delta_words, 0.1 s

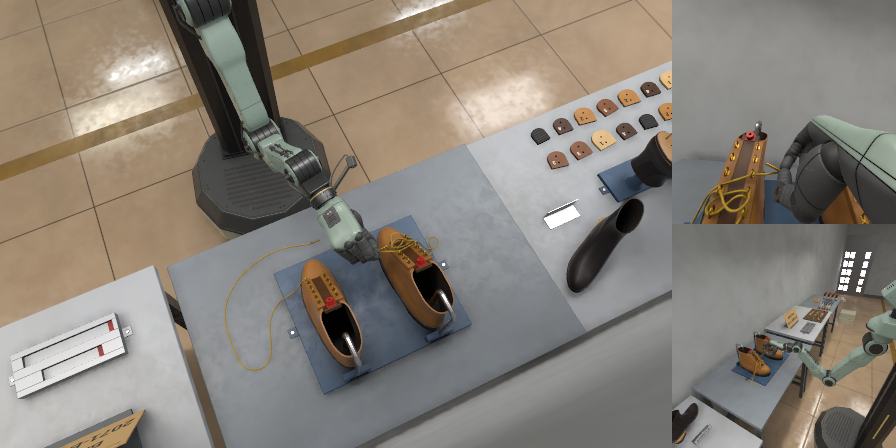R 77 1084 384, 63 68 -36, 7 -52 -85, 0, tips 23 48 129, 25 64 131, 8 53 79, -14 50 71. Camera 1236, -2 92 39, 100 2 0

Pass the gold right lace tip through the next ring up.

R left 2 up 4 away 1 tipaway 0 open 1t500502499i500497499m500500499r500499500
